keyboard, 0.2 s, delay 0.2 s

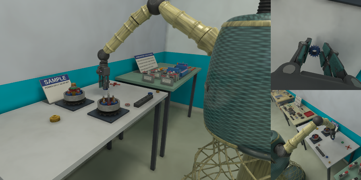R -225 404 1245, -1 100 0, -77 -1 64, 36. Base. Camera 483, 1 33 94, 100 -3 0

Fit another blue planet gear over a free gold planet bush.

> d1 r22 s32 e5 x9
